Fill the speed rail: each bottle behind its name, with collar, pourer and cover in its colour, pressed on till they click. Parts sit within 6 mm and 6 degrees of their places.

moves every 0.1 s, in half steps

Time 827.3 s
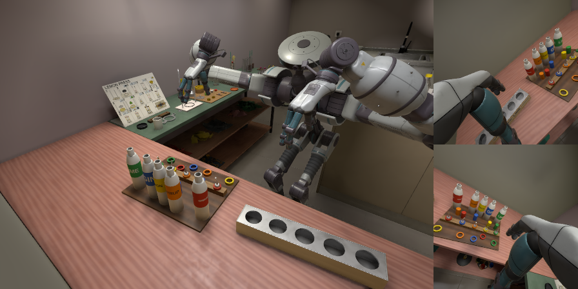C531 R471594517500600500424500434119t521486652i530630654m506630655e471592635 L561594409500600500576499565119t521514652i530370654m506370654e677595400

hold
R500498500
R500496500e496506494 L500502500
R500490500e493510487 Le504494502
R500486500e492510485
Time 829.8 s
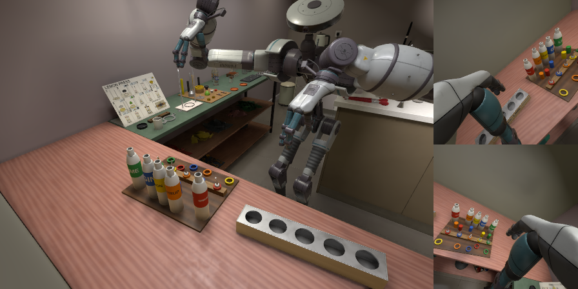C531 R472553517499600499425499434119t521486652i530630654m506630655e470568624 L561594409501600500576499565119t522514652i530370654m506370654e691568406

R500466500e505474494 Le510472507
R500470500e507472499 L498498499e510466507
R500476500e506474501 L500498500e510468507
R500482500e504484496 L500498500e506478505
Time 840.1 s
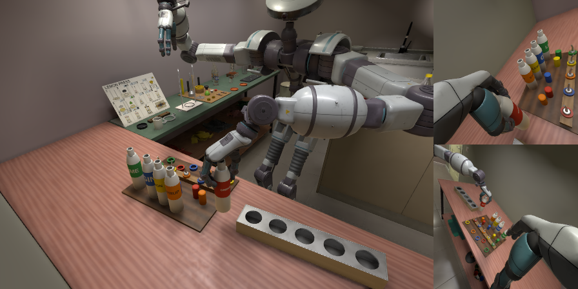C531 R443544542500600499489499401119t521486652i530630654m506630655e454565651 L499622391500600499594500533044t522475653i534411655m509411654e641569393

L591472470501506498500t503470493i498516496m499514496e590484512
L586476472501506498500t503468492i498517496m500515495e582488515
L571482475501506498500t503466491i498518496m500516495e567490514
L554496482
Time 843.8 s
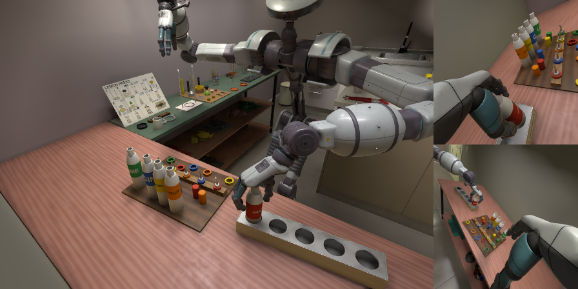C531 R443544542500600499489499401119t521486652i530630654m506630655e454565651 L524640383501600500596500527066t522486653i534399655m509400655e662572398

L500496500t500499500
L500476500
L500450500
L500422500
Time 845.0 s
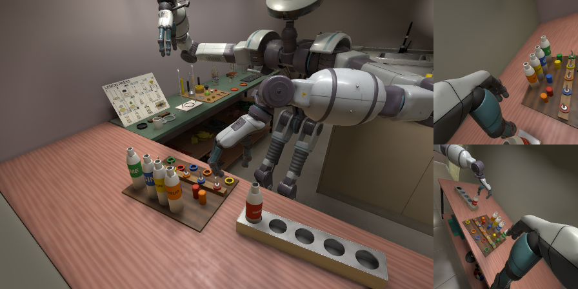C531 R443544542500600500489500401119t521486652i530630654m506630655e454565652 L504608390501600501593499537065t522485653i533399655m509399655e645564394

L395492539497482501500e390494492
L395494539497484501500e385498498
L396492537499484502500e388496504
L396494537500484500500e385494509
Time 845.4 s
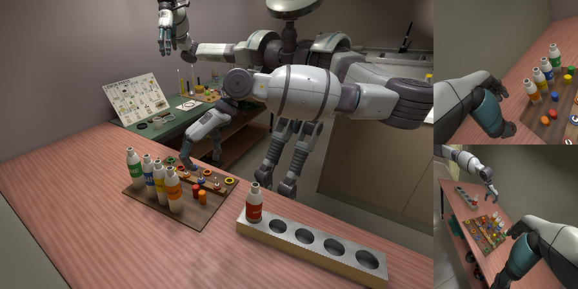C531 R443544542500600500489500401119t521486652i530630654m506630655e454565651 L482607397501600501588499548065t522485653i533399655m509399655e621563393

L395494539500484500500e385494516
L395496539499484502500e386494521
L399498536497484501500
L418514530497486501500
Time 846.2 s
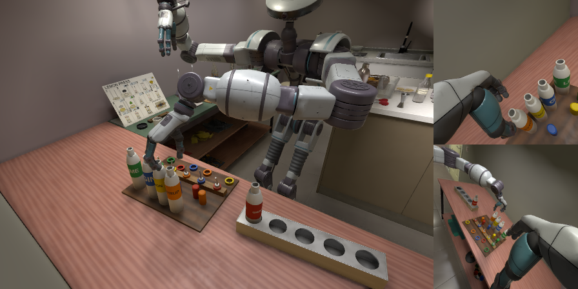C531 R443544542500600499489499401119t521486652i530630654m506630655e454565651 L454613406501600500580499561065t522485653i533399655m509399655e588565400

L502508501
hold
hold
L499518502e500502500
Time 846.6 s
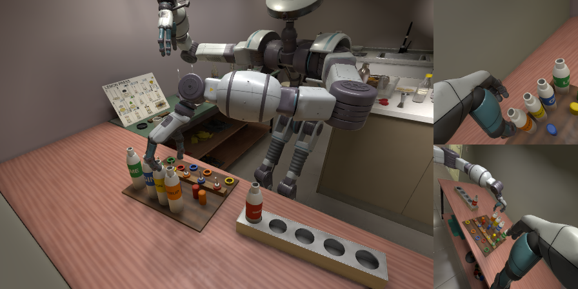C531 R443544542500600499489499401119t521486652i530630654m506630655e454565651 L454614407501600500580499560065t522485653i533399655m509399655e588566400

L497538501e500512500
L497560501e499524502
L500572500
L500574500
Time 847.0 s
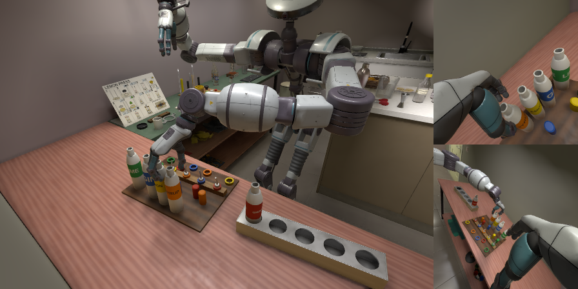C531 R443544542500600499489499401119t521486652i530630654m506630655e454565651 L454627407501600500580499560065t522485653i533399655m509399655e588570400

L500574500
L500562500e501526503
L500546500
L500524500
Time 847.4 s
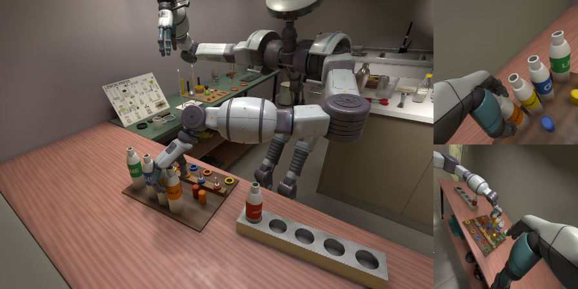C531 R443544542500600499489499401119t521486652i530630654m506630655e454565651 L454639407501600500580499560065t522485653i533399655m509399655e588576400

L500510500
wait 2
Lt500498500i500501500m500502500
Lt500495500i500505500m500505500
Lt500491500i500508500m500509500
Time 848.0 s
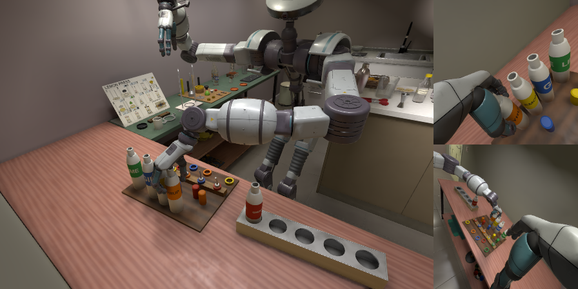C531 R443544542500600499489499401119t521486652i530630654m506630655e454565651 L454639407501600500580499560059t522482653i533402655m509402655e588577401

Lt500489500i500511500m500511500
Lt500489500i500511500m500510500
Lt500493499i500504499m500503499
Lt501478495i499509498m500509497
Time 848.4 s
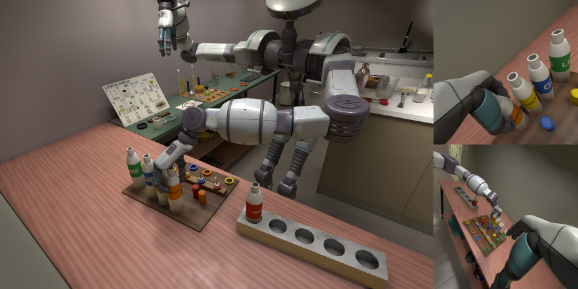C531 R443544542500600499489499401119t521486652i530630654m506630655e454565651 L454639407501600500580499560047t521477654i534409655m509409655e588577401

Lt503463489i498515496m499515494
L500496500t504462488i498518495m499518493
L500478500t504460487i498522494m499522492
L503456499
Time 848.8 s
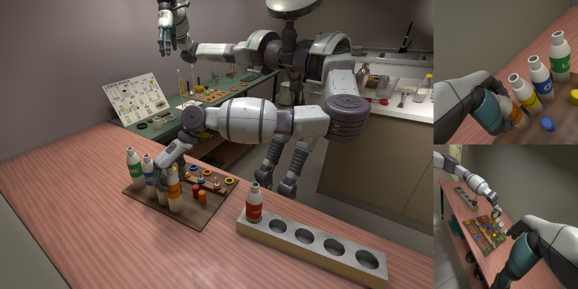C531 R443544542500600499489499401119t521486652i530630654m506630655e454565651 L454638407501600500580499560044t521474653i534409654m509409654e588576400

L511434492i498522495
L523426485m499521493e524462488
L542430470500502500500t504462488i498521495e543462481
L561446455t504463489i498520496m499520494e565472477
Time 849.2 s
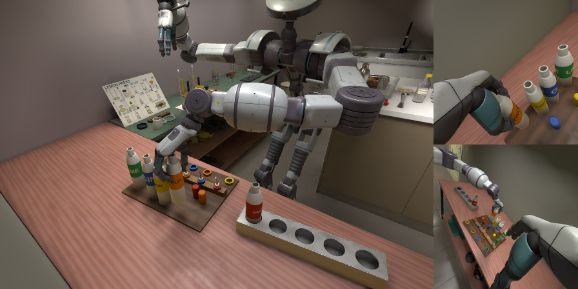C531 R442544542500600499489499401119t521486652i530630654m506630655e454565651 L458623404500600500580500560044t521474653i534410655m508409654e593569398

L579470441501504498500t504465489i497519495m500519494e583486477
L587484434t504467491i497518496m500518495e594492478
L590492433500504500500t503469491i497517496m500517495e597496482
L591496436500506500500t503470492i498516496m500516495e597498486
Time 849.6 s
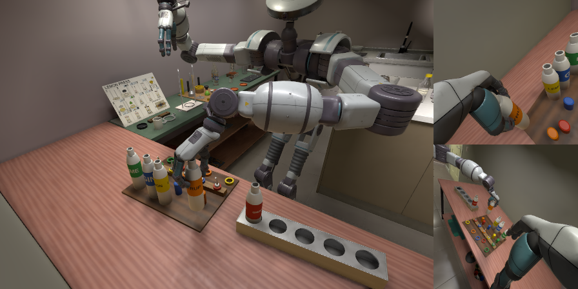C531 R443544542500600499489499401119t521486652i530630654m506630655e454565651 L479619389501600500582500557044t521474653i534410655m508410655e612568394

L589492435t503471492m500515495e597494490
L591494436503504499500e592496495
L592496437503504499500e590498499
L591492436500504500500t503469492m500516495e589494502
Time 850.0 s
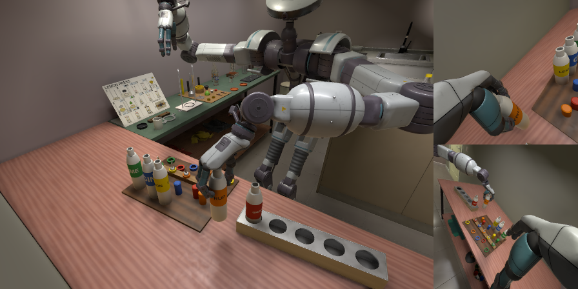C531 R443544542500600499489499401119t521486652i530630654m506630655e454565652 L498618376500600500584500555044t521475653i534410655m508410654e633567393

L590496438500504500500t503467491i498517496m500517495e587494506
L590494438500504500500t503466490i498518496e585494509
L591494439501504498500e581494512
L591494439501504498500e578496515
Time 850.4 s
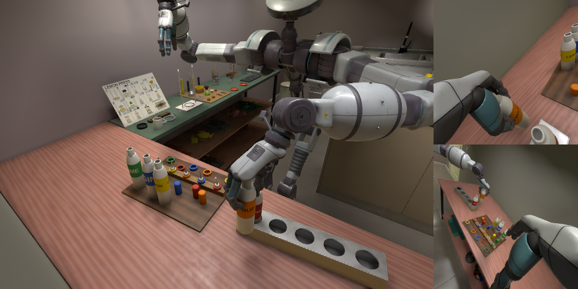C531 R443544542500600499489499401119t521486652i530630654m506630655e454565652 L515617365500600500585500552044t521474653i534410655m508410655e651566395

L593494439500504500500e577496516
L595494440500504500500t504467491i497517496e578494519
Re500498500 L597496446501504498500e574494522
L597490450500504500500e569492523
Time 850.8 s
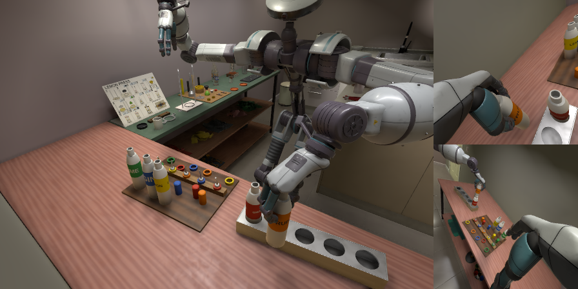C531 R443544542500600499489499401119t521486652i530630654m506630655e454565651 L536616353501600500587499550044t522474653i534410655m508410655e667565399

L601492459500504500500
L606498468501504498500
L606496482500506500500
L604494499
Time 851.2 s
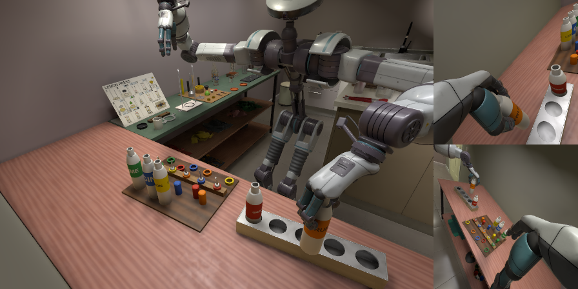C531 R443544542500600499489499401119t521486652i530630654m506630655e455564652 L561615346500600499589500546044t522474653i534410655m508410655e684563406

L602502520501504498500
L593510533501504498500
L571524532
L547536522
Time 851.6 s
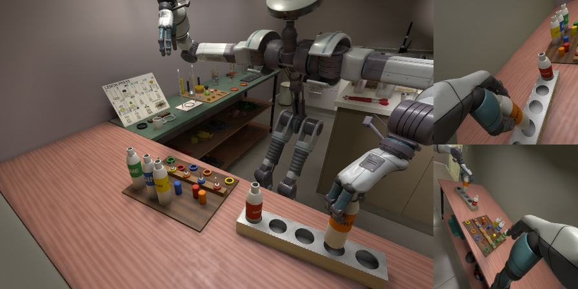C531 R443544542500600499489499401119t521486652i530630654m506630655e455564652 L577617352500600499590500544044t522474653i534410655m508410655e700561417

L521538511
L506530501
L498516499
hold
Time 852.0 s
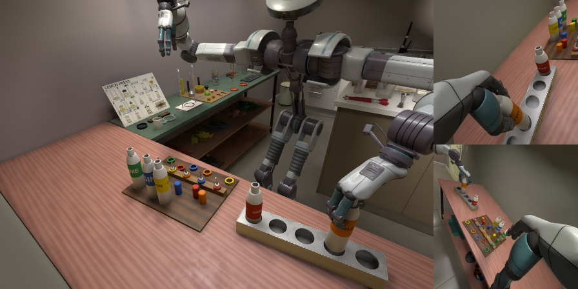C531 R442544542500600499489499401119t521486652i530630654m506630655e455564652 L580624353501600500590499544044t522474653i534410655m508410655e702561418

L499498502
hold
hold
hold
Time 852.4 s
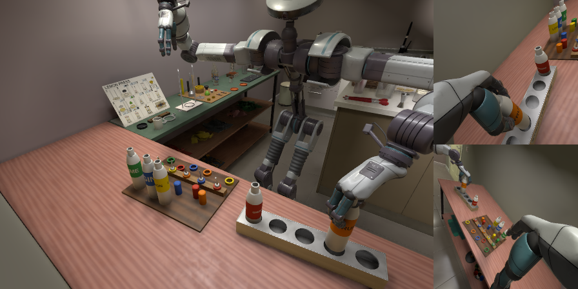C531 R443544542500600499489499401119t521486652i530630654m506630655e455564652 L580624353501600500590499544044t522474653i534410655m508410655e702561418

L501504498
L503510499
L502518501
L500526500
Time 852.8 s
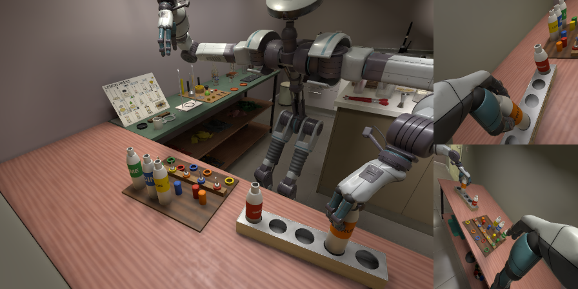C531 R443544542500600499489499401119t521486652i530630654m506630655e455564652 L580626353501600500590499544044t522474653i534410655m508410655e702561418

L500540500
L500552500
L500558500
L500550500
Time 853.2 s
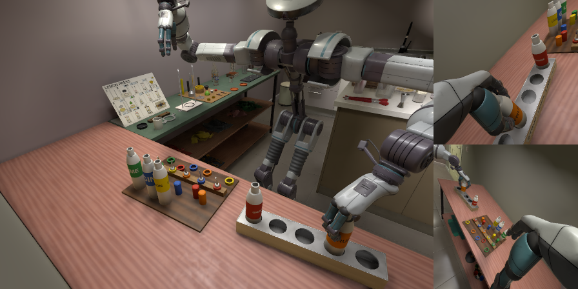C531 R443544542500600499489499401119t521486652i530630654m506630655e455564652 L580636353501600500590499544044t522474653i534410655m508410655e701562418

L500528500
L500508500
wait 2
L500504500t502475494i498513497m500512496
Lt500492499i499504499m500504499
Lt500501500i500499500m500499500
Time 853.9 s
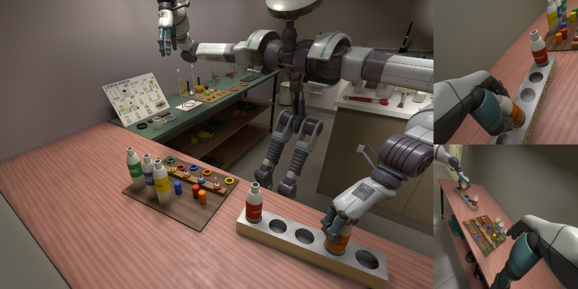C531 R443544542500600499489499401119t521486652i530630654m506630655e455564652 L580640353501600500590500544045t522476653i534409655m508410654e701562417

hold
Li500499500m500499500
Lt500500499i500499500
Lt500502500i500497500m500497500
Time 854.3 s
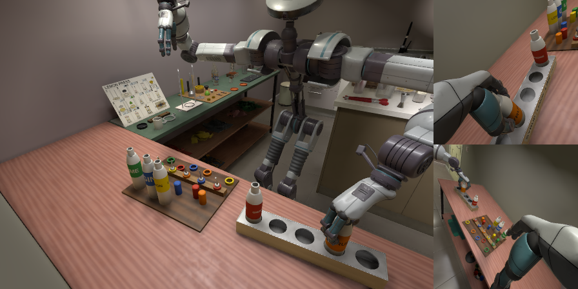C531 R443544542500600499489499401119t521486652i530630654m506630655e455564652 L580640353501600500590499544049t522477653i534407655m508408655e701562417

Lt500507500i500493500m500493500
Lt500510500i500491500m501489500
Lt500507500i500494500m501493500
Lt500503500m501498500
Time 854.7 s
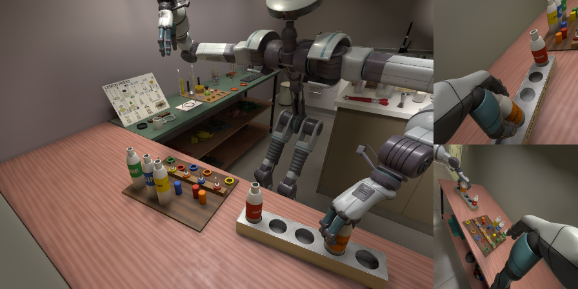C531 R443544542500600499489499401119t521486652i530630654m506630655e455564652 L580640353501600500590499544066t522486653i534399655m509398655e701562417

Lm500501500
L500496500t500499500
L500474500
L500448500
L500418500
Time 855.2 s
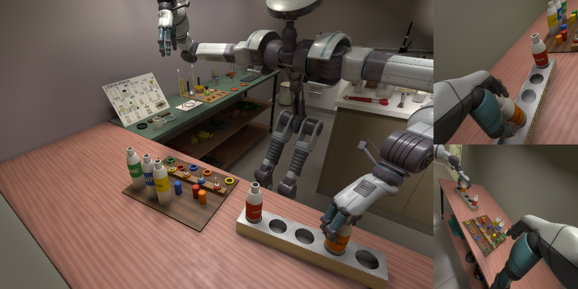C531 R443544542500600499489499401119t521486652i530630654m506630655e455564652 L580635353501600500590499544065t522485653i534399655m509399655e701562418

L502402501
L496402503
L486414506
L459436520
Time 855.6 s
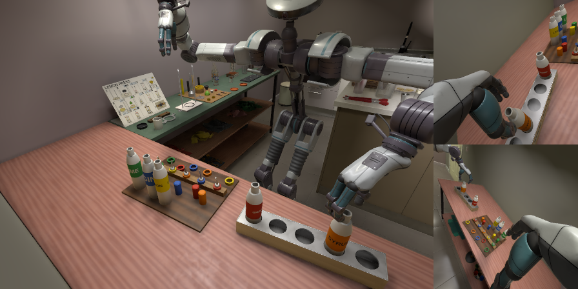C531 R443544542500600499489499401119t521486652i530630654m506630655e455564652 L579615353501600500590500544065t522485653i534399655m509399655e702560418

L432456533
L410476542501498498500
L400488548e438508458
L396498551500498500500e431502459
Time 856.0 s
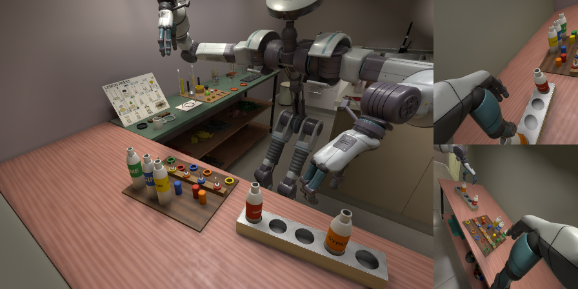C531 R443544542500600500489500401119t521486652i530630654m506630655e454564652 L562609361501600500589499545065t522485653i534399655m509399655e692562411

L396494551499496502500
L395496552
L398498552500498500500
L399498550500496500500
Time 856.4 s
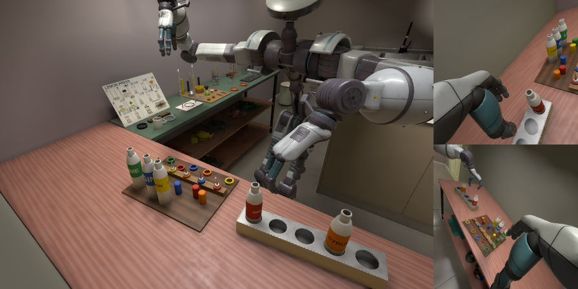C531 R443544542500600500489500401119t521486652i530630654m506630655e454565651 L540608372501600500588499547065t522485653i534399655m509399655e675563402

L400498548
L399498550499498502500e406500473
L399496550499498502500e404498476
L399496550499498502500e398498480
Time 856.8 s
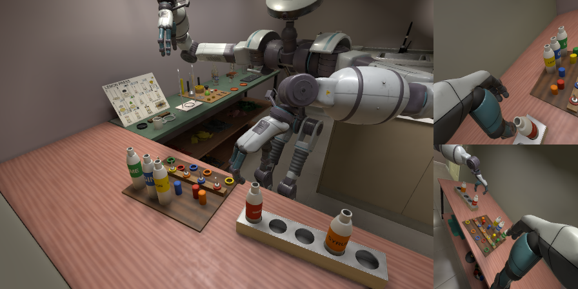C531 R443543542500600499489499401119t521486652i530630654m506630655e454564652 L518607381501600500587499549065t522485653i534399655m509399655e655563396

L399500550500496500500e396502484
L397496549e396502488
L399494550e394500493
L399498550500498500500e391500499
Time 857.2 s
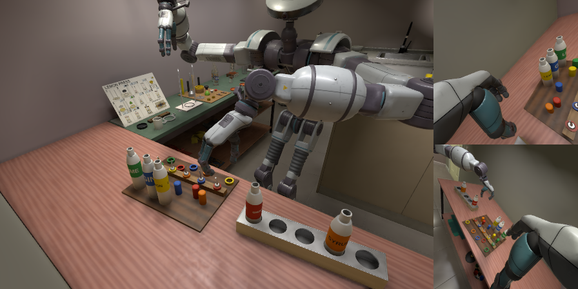C531 R443544542500600500489500401119t521486652i530630654m506630655e454565651 L496607392501600501586499551065t522485653i534399655m509399655e632564393

L399496550499496502500e393498504
L399496550499496502500e394498509
L399498550e392498515
L399498550499498502500e393496520
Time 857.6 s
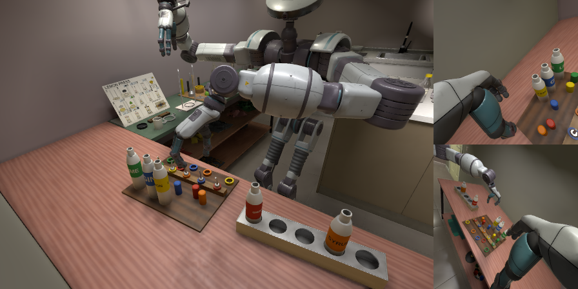C531 R443544542500600500489500401119t521486652i530630654m506630655e454565652 L474606402501600501585499553065t522485653i534399655m509399655e609563394

L398498552499496502500e393496525
L399496550e393496531
L401502549497498501500e397498535
L409512544499498502500e408502536
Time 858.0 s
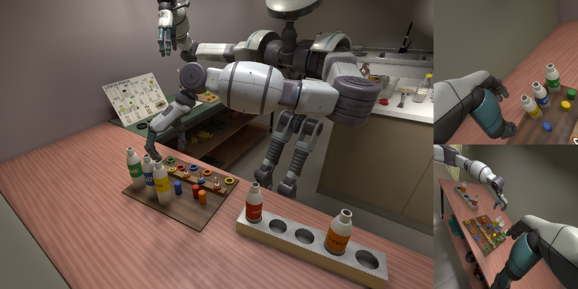C531 R443544542500600500489500401119t521486652i530630654m506630655e454565651 L452606412501600501584499555065t522485653i534399655m509399655e586562400

L425530538499498502500
L453540523
L480534508
L498520499
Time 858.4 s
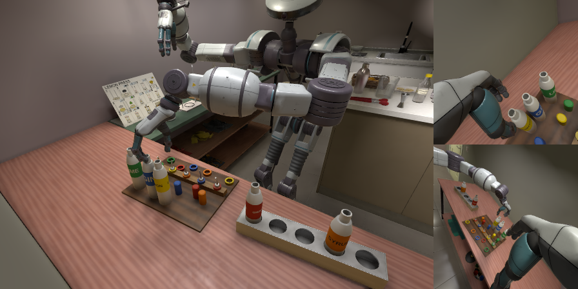C531 R442544542500600499489499401119t521486652i530630654m506630655e454565651 L441613417501600500583499556065t522485653i534399655m509399655e575565405

hold
hold
hold
hold
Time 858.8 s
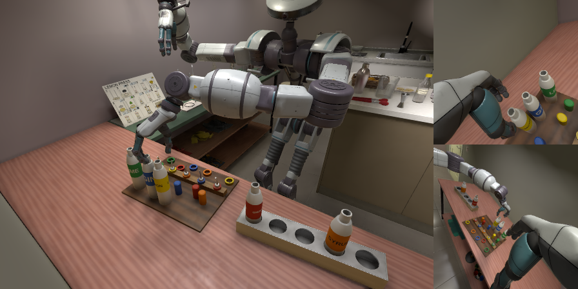C531 R443544542500600499489499401119t521486652i530630654m506630655e454565652 L441613417500600500583500555065t522485653i534399655m509399655e575566405

L498502499
L498510499
L498528499
L498550499
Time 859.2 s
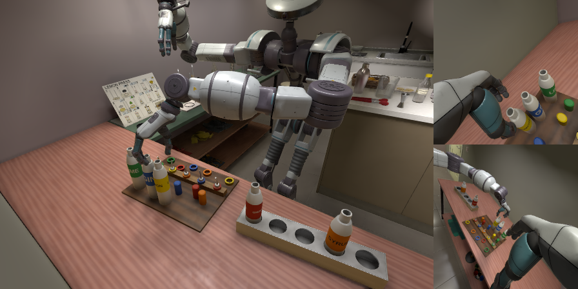C531 R443544542500600499489499401119t521486652i530630654m506630655e454565652 L441616417500600500583500555065t522485653i534399655m509399655e575567405

L498566499e499526502
L499574502e501528503
L500576500e501534503
L500568500e501534503
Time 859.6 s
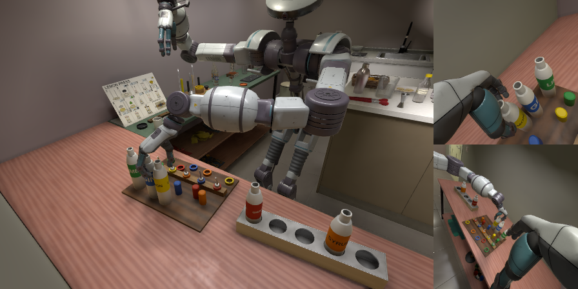C531 R443544542500600499489499401119t521486652i530630654m506630655e454565652 L440631417501600500583499555065t522485653i534399655m509399655e575574406

L500554500
L500532500
L502516501
hold
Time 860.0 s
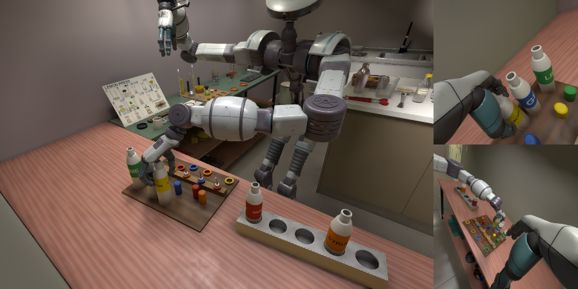C531 R443544542500600499489499401119t521486652i530630654m506630655e454565651 L440639417501600500583500555065t522485653i534399655m509399655e575578406

hold
hold
Lt500496500i500504500m500504500
Lt500493500i500507500m500507500
Lt500490500i500510500m500510500
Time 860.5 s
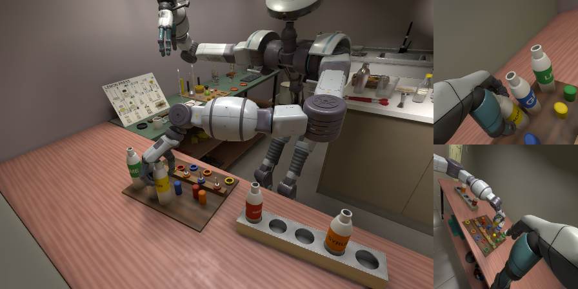C531 R443544542500600499489499401119t521486652i530630654m506630655e454565652 L441639417500600500583500555056t522481653i534404655m509404655e575578406

Lt500489500i500511500m500511500
Lt500491500i500505500m500505500
Lt500501500i500501500m500501500
Lt501487497i499507498m500507497
Lt502472493i498515497m499514495
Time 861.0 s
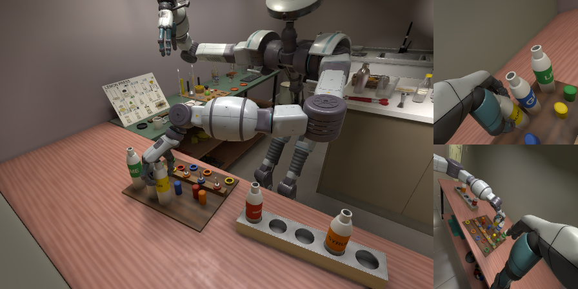C531 R443544542500600499489499401119t521486652i530630654m506630655e454565652 L441639417500600500583500555047t522477653i534409655m509409655e575578406

Lt503460488i498520495m499519493
hold
L500488500t504460487i497521494m500521493
L500470500t504461488i497521495
